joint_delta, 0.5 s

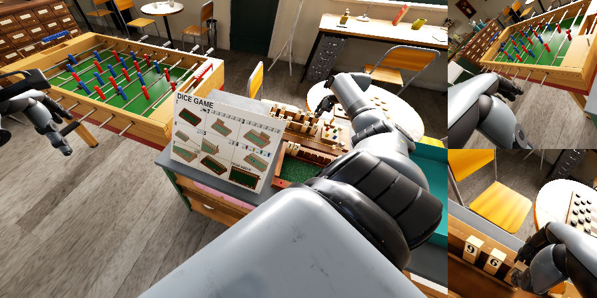R joints 0 67 14 51 66 -64 22, 362 -792 62, -1 34 -94, 50 -81 -29, 9, tips 17 33 123, 25 59 124, 6 57 125, -13 40 63. L joints 60 65 -39 134 61 -97 72, 516 123 354, 0 0 -100, -100 0 0, 96, tips 17 13 122, 29 -106 123, 6 -107 125, -18 -107 121. Torso joints 720. Base. Head -34 54. Camera 111 -41 625, 49 -33 -81, -56 -83 0

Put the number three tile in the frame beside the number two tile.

R407522619628503416555491t502518494i499492497m500489495r500501495 L501501503502503498501500 T498 B500500500
